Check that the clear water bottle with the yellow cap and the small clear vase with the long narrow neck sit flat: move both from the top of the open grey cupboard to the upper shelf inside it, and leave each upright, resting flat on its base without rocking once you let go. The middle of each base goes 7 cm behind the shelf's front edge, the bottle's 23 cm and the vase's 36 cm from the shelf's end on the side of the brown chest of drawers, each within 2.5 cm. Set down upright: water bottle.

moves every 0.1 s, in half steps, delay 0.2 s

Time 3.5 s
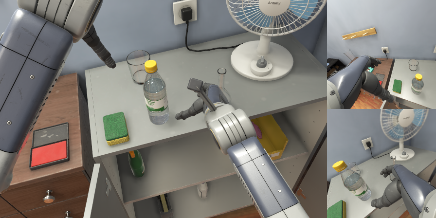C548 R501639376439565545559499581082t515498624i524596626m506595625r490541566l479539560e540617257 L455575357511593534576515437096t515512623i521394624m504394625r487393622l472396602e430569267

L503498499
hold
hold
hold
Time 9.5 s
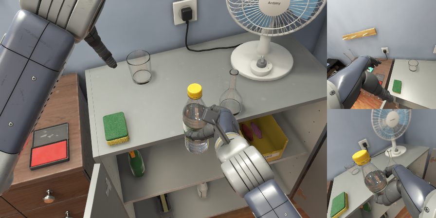C548 R505638359437560549562500579053t514512624i523580626m506580625r490542556l478541551e549622240 L456574357510593535576515437096t515512623i521394624m504394625r487393622l472396602e430569267

hold
hold
R503500499 L504502497
R503508499e497510501 L504510497e501512503
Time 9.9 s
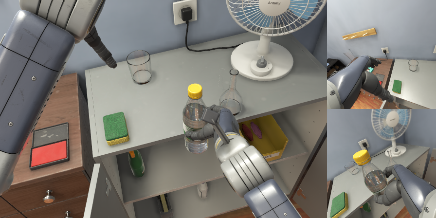C548 R505638359437560549562500579053t514512624i523580626m506580625r490542556l478541551e549622240 L456575357510593535576515437096t515512623i521394624m504394625r487393622l472396602e430569267

R504518497e497522501 L503520499e501522503
R504526497t504521497r500501500e497530501 L503528499e501530503
R503532499e499536502 L504534497e501536503
R503540499e501540503 L504540497e500544500
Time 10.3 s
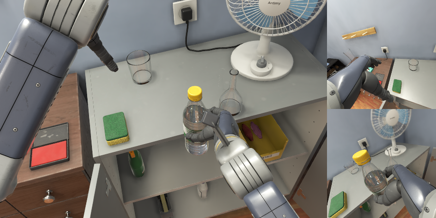C548 R505641359437560549562500579053t514512624i523580626m506580625r490542556l478541551e549625240 L456577357510593535576515437096t515512623i521394624m504394625r487393622l472396602e430572267

R502548496e504544502 L504548497e498548499
R502544496e502542501 L502544496e500544500
R504538497e499540502 L501540498e500542500
R503534499e497538501 L503536499e501540503
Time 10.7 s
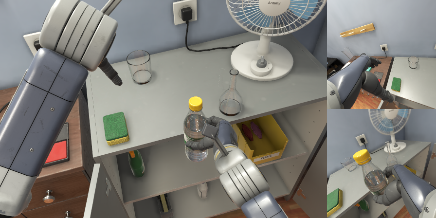C548 R505651359437560549562500579053t515512624i523580626m506579625r490543556l478541551e549633240 L456587357510593535576515437096t515512623i521394624m504394625r487393622l472396602e429581267

R503536499e497538501 L504538497e501540503
R503534499e497538501 L504534497e501538503
R504536497e499540502 L503536499e500540500
R504534497e497538501 L503536499e501540503
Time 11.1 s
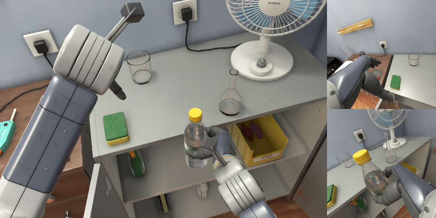C548 R505660359437560549562500579053t515512624i523580626m506579625r490543556l478541551e549642240 L456596357510593535576515437096t515512623i521394624m504394625r487393622l472396602e429590267

R504538497e499540502 L504540497e500542500
R503536499e499540502 L502538496e500540500
R501536498e497538501 L502536496e500540500
R501536498e497538501 L503538499e501542503
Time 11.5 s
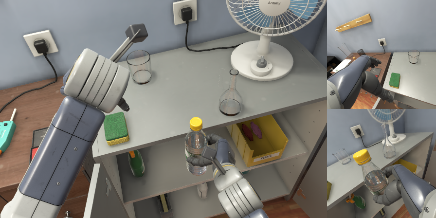C548 R505669359437560549562500579053t515512624i523580626m506579625r490543556l478541551e549651240 L456605357510593535576515437096t515512623i521394624m504394625r487393622l472396602e429599267

R504536497e499540502 L503538499e501540503
R504538497e499540502 L503540499e500540500
R503536499e497540501 L504536497e500540500
R501538498e497540501 L504538497e501542503
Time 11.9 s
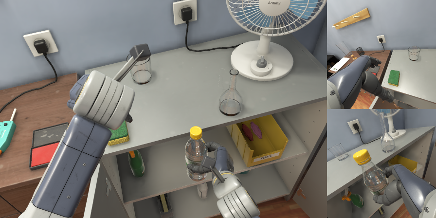C548 R505676359437560549562500579053t515512624i523580626m506579625r490543556l478541551e549660240 L456613357510593535576515437096t515512623i521394624m504394625r487393622l472396602e429608267

R503538499e499540502 L504538497e501542503
R504538497e500540500 L501540498e500542500
R504536497e499540502 L501538498e500542500
R501534498e497538501 L504536497e501540503
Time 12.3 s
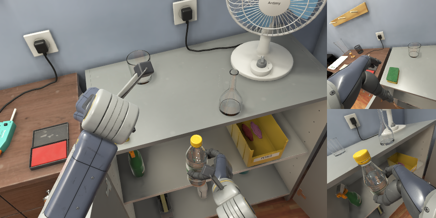C548 R505687359437560549562500579053t515512624i523580626m506579625r490543556l478541551e549669240 L456623357510593535576515437096t515512623i521394624m504394625r487393622l472396602e429617267

R501534498e497538501 L504536497e501540503
R503538499e499540502 L503540499e500542500
R503538499e499540502 L501540498e500542500
R503538499e499540502 L501538498e500540500
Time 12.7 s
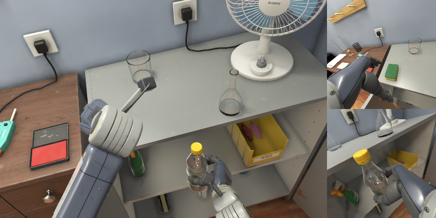C548 R505695359437560549562500579053t515512624i523580626m506579625r490543556l478541551e549678240 L456632357510593535576515437096t515512623i521394624m504394625r487393622l472396602e429626267

R504534497e497538501 L504534497e501538503
R504528497e496536500 L504530497e501536503
R501520498e494530499 L503522499e503530504
R501512498e495518502 L503514499
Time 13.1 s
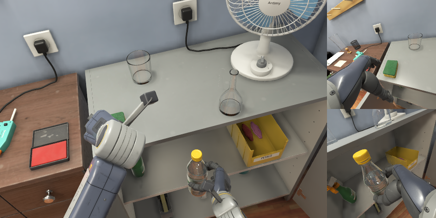C548 R505704359437560549562500579053t515512624i523580626m506579625r490543556l478541551e549687240 L456641357510593535576515437096t515512623i521394624m504394625r487393622l472396602e429635267

L504506497
R503500499
hold
hold
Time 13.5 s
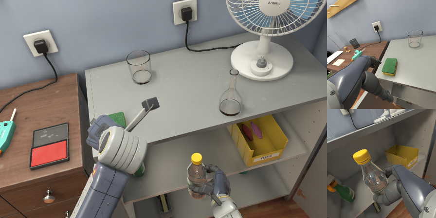C548 R505708359437560549562500579053t515512624i523580626m506579625r490543556l478541551e548692240 L456644357510593535576515437096t515512623i521394624m504394625r487393622l472396602e430639267

hold
R503512499500502500500
R504528502500506500500
R498544513502508501500
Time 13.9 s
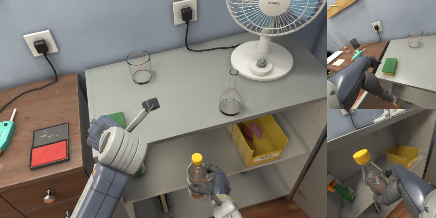C548 R505708359437560549562500579053t515512624i523580626m506579625r490543556l478541551e549692240 L456644357510593535576515437096t515512623i521394624m504394625r487393622l472396602e430639267

R492554529502508501500
R478550552500508500500
R467538571
R458520579500502500500e463484587
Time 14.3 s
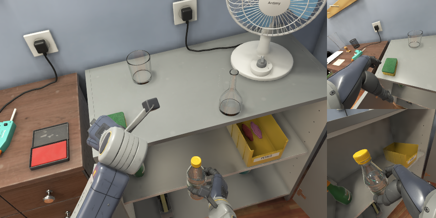C548 R504718363440560553566500576053t515512624i523580626m506579625r490543556l478541551e550695244 L456644357510593535576515437096t515512623i521394624m504394625r487393622l472396602e430639267

R456506583t502521497e465474592
R454500582e473474598
R457502577e485476600
R468512560e498484584
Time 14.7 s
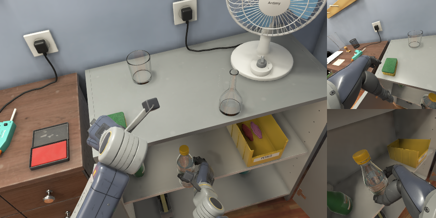C548 R495724380441561554568500574053t515512624i523580626m506579625r490543556l478541551e543693262 L456644357510593535576515437096t515512623i521394624m504394625r487393622l472396602e430639267

R482522540e507494566
R493526523e509500545
R498522513
R500510504
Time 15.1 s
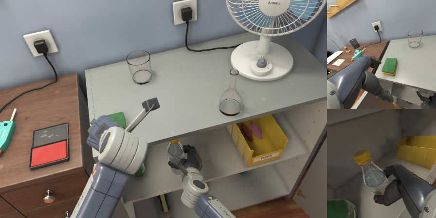C548 R488728394441561554567500574053t514512624i523580626m506580625r490543556l478541551e542690281 L456644357510593535576515437096t515512623i521394624m504394625r487393622l472396602e430639267

hold
hold
hold
hold
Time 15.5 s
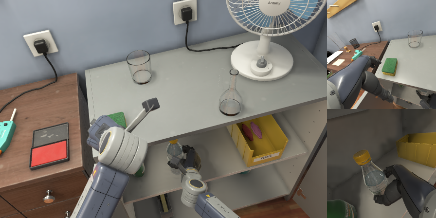C548 R487732396441560554567500574053t514512624i523580626m506580625r490543556l478541551e543690284 L456644357510593535576515437096t515512623i521394624m504394625r487393622l472396602e430639267

hold
hold
R501494498
hold
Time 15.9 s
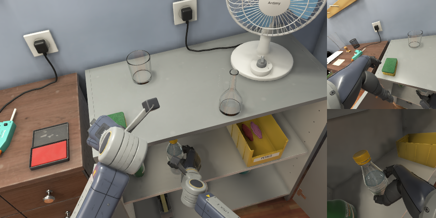C548 R487732395441560554567500574053t514512624i523580626m506580625r490543556l478541551e543690284 L456644357510593535576515437096t515512623i521394624m504394625r487393622l472396602e430639267

hold
R501496498
hold
R503498499
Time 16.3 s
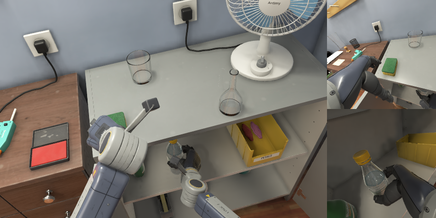C548 R487732395441560554567500574053t514512624i523580626m506580625r490543556l478541551e543690284 L456644357510593535576515437096t515512623i521394624m504394625r487393622l472396602e430639267

R503500499
R501502498
R501502498
R504502497
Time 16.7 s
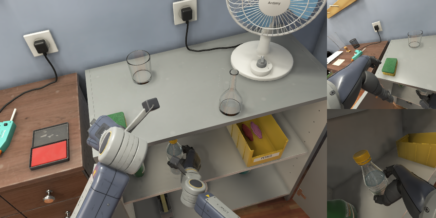C548 R487732396441560554567500574053t514512624i523580626m506580625r490543556l478541551e543690285 L456644357510593535576515437096t515512623i521394624m504394625r487393622l472396602e430639267

R504502497
R501504498
R503506499
R504508497
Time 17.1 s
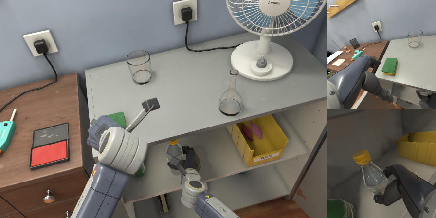C548 R487733395441560554567500574053t514512624i523580626m506580625r490543556l478541551e544690285 L456644357510593535576515437096t515512623i521394624m504394625r487393622l472396602e430639267

R503496499
R503496499
hold
hold
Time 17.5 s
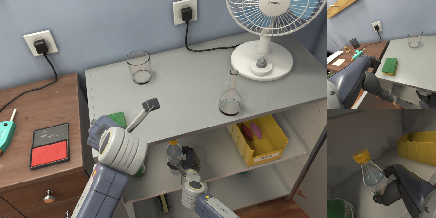C548 R487733395441560554567500574053t515512624i523580626m506579625r490543556l478541551e544691285 L456644357510593535576515437096t515512623i521394624m504394625r487393622l472396602e430639267

hold
hold
R503500499t502519497i499491499m501491498
Rt501509499i500496499m500496499
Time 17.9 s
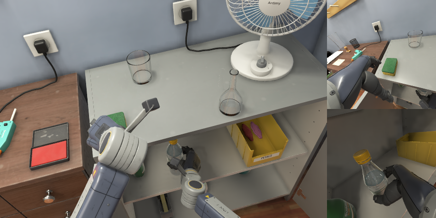C548 R487733395441560554567500574053t515512624i523580626m506579625r490543556l478541551e544690285 L456645357510593535576515437096t515512623i521394624m504394625r487393622l472396602e430639267

Rt500499500i500501500m499500500
Rt500498500i500502500m499502500
Rt500498500i500503500m500503500
Rt500498500i500504500m500504500
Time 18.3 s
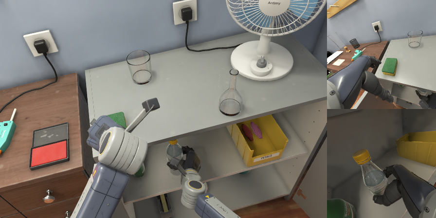C548 R487733395441560554567500574055t515511624i523581625m506580625r490543556l478541551e544691285 L456644357510593535576515437096t515512623i521394624m504394625r487393622l472396602e430639267

Rt500492500i500509500m500510500r500499502l500499502
Rt499490500i500509500m500510500r500498506l501498505
Rt500493500r500499504l500499504
Rt500498500r500498506
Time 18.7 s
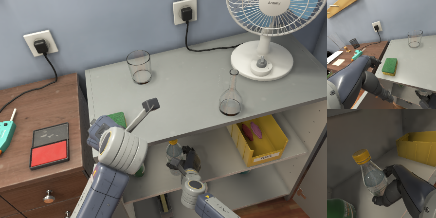C548 R487734395441560554567500574061t515508624i523585625m506583625r490543556l478541551e544691285 L456644357510593535576515437096t515512623i521394624m504394625r487393622l472396602e430639267

Rr500499505l500500502
Rt500501500
hold
Rr500500501l500500502
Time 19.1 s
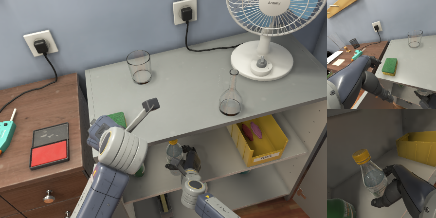C548 R487734395441560554567500574078t515500624i524592625m506592625r490541562l478540555e544691285 L456644357510593535576515437096t515512623i521394624m504394625r487393622l472396602e430639267

hold
Rt500499500i500502500m501502500
R507494490t500495500i500506500m501506500l501500501
R515492479
R523488463t500496500m500504500
R532484449l500499501
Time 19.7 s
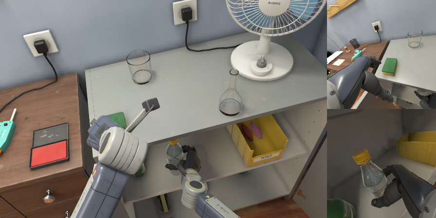C548 R488733395441560554567500574081t515499624i524595625m506595625r490540566l478540558e544691284 L456644357510593535576515437096t515512623i521394624m504394625r487393622l472396602e430639267

R540480430e507518411
R542474416e512514401
R543468410e521514401
R543462410500502500500e527512406
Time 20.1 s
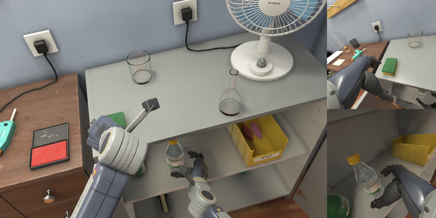C548 R494730384441560554567500574088t515495624i524599625m507598625r490540566l478539560e545695268 L456644357510593535576515437096t515512623i521394624m504394625r487393622l472396602e430639267

R543448423498504499500e523500420
R546432440e513486435
R548418464496506498500e494472454
R547410483495508497500e476462477
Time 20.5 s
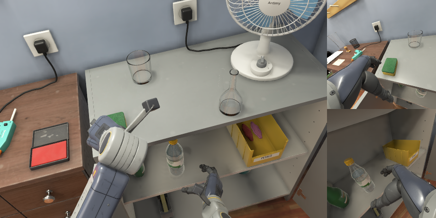C548 R504721365442560554568500573088t515495624i524599625m507598625r490540566l478539560e550697248 L456644357510593535576515437096t515512623i521394624m504394625r487393622l472396602e430639267

R543404499495508497500e463454493
R543400508497508496500e460448504
R542400510497508496500e458444512
R542402510496508496500e458442517
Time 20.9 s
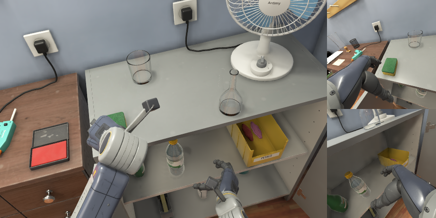C548 R514702361445563555572501570088t515495624i524599625m507598625r490540566l478539560e546689241 L456645357510593535576515437096t515512623i521394624m504394625r487393622l472396602e430639267

R544402511496508496500e460440522
R544402511497510496500e463438524
R542402510496510498500e466436528
R541402512496508498500e469432531
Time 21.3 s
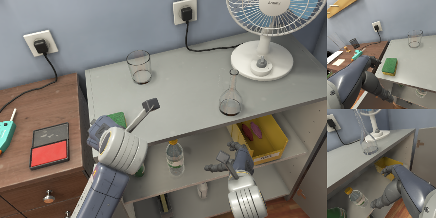C548 R522684363450566556575500566088t515495624i524599625m507598625r490540566l478539560e537676244 L456645357510593535576515437096t515512623i521394624m504394625r487393622l472396602e430639267

R548406515497508496500e473440540
R554414521497508496500e479466563
R560438528e487492579
R564466537500502500500
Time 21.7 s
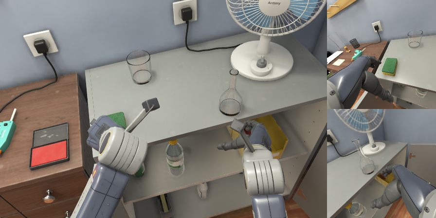C548 R533660366456569557580500560088t515495624i524599625m507598625r490540566l478539560e530662251 L456644357510593535576515437096t515512623i521394624m504394625r487393622l472396602e430639267

R559488534
R543498526
R524500514
hold
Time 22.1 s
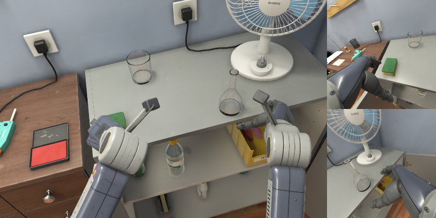C548 R546651373458571557581500558088t515495624i524599625m507598625r490540566l478539560e528659265 L456644357510593535576515437096t515512623i521394624m504394625r487393622l472396602e430639267

R503500499
hold
hold
hold
hold
